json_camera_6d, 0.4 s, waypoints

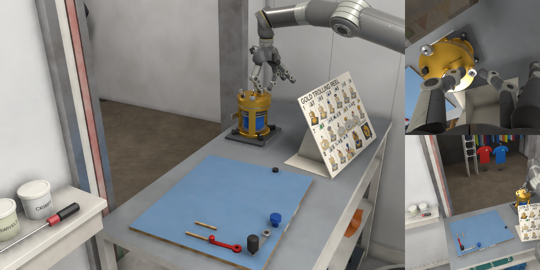R 266 -206 1671, 4 91 41, 88 -23 41, 27, tips 0 -27 176, 30 121 160, 0 24 178, -30 124 158. Base. Camera 1522, -4 -91 -41
{"arm": {"position": [0.266, -0.206, 1.671], "rotation": [-0.466, -0.349, 0.813, 0.884, -0.228, 0.408], "gripper": 0.027, "thumb": [0.000, -0.027, 0.176], "index": [0.030, 0.121, 0.160], "middle": [0.000, 0.024, 0.178], "ring": [-0.030, 0.124, 0.158]}, "base": [0.000, 0.000, 0.000]}

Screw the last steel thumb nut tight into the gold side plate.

{"arm": {"position": [0.266, -0.206, 1.671], "rotation": [-0.969, -0.064, 0.239, 0.244, -0.414, 0.877], "gripper": 0.027, "thumb": [0.000, -0.027, 0.176], "index": [0.030, 0.124, 0.158], "middle": [0.000, 0.024, 0.178], "ring": [-0.030, 0.124, 0.158]}, "base": [0.000, 0.000, 0.001]}
